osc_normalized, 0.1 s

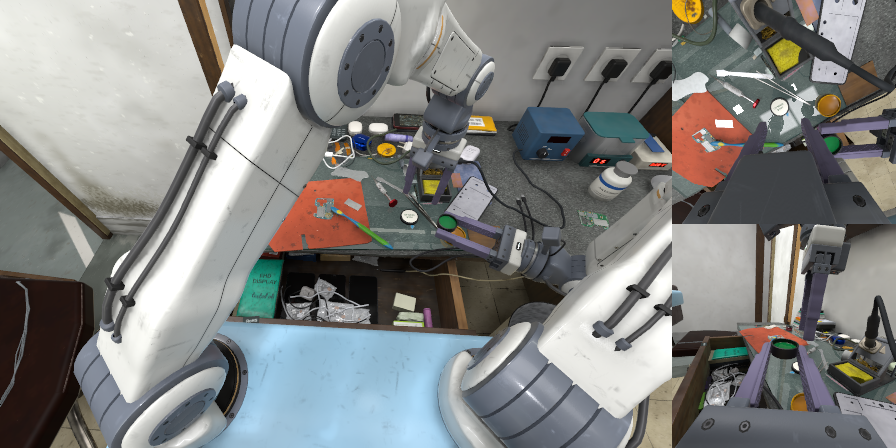R 590 -191 77, 42 91 0, 91 -42 1, 36. L 655 -147 97, 0 0 -100, -43 -90 0, 50. Camera 233 4 566, 58 3 -81, 6 -100 0

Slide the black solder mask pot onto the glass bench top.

[0.000, 0.000, 0.000, 0.000, 0.000, 0.000, 0.31, -0.094, -0.065, 0.007, 0.000, 0.000, 0.000, -0.32]
